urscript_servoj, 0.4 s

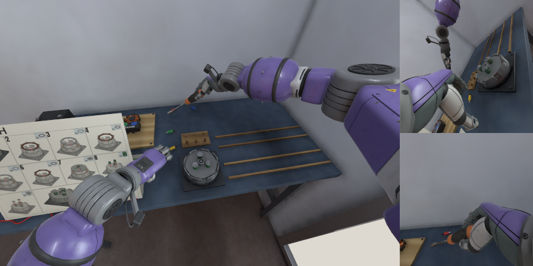R joints 101 41 -98 75 59 -29 89, 687 -153 169, 23 58 -78, 93 -37 0, 23, tips 14 28 124, 23 65 125, 7 67 125, -10 43 56. L joints 23 31 -33 133 17 -60 -5, 409 48 95, 41 -3 -91, -59 75 -29, 70, tips 15 -4 125, 21 -89 125, 4 -89 125, -12 -90 122. Torso joints 488. Base. Camera 133 -20 539, 65 -17 -74, -25 -97 0
servoj([1.7647, 0.7135, -1.7119, 1.3133, 1.0376, -0.5059, 1.5614]) # right
rq_move(194) # right
set_thumb([0.014, 0.028, 0.124]) # right
set_index([0.023, 0.065, 0.125]) # right
set_middle([0.007, 0.067, 0.125]) # right
set_ring([-0.010, 0.043, 0.056]) # right
servoj([0.4051, 0.5384, -0.5756, 2.3165, 0.2998, -1.0552, -0.0882]) # left
rq_move(69) # left
set_thumb([0.015, -0.004, 0.125]) # left
set_index([0.021, -0.089, 0.125]) # left
set_middle([0.004, -0.089, 0.125]) # left
set_ring([-0.012, -0.090, 0.122]) # left
set_torso([0.488])
set_base([0.000, 0.000, 0.0000])

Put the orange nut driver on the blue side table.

servoj([1.4968, 0.7296, -1.6548, 1.1475, 1.1043, -0.0178, 1.5312]) # right
rq_move(234) # right
set_thumb([0.016, 0.052, 0.116]) # right
set_index([0.022, 0.054, 0.121]) # right
set_middle([0.006, 0.053, 0.120]) # right
servoj([0.4014, 0.5392, -0.5763, 2.3126, 0.2992, -1.0501, -0.0887]) # left
set_thumb([0.015, -0.005, 0.125]) # left
set_index([0.021, -0.090, 0.125]) # left
set_middle([0.004, -0.090, 0.125]) # left
set_torso([0.489])
